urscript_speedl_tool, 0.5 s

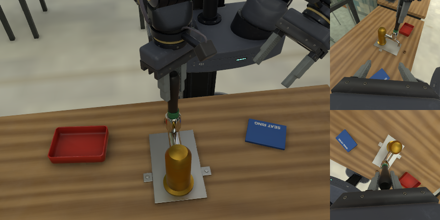R -1 430 459, 0 100 0, -73 0 -68, 30. L 217 437 521, -61 72 -33, -48 0 88, 79. Camera 658, -3 73 68, 100 4 0

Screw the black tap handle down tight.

speedl(in_tool([0.000, 0.000, 0.000, 0.00, 0.00, 0.02]), a=5) # right
rq_move(161) # right
speedl(in_tool([0.000, 0.000, 0.000, 0.00, 0.00, 0.00]), a=5) # left
rq_move(71) # left
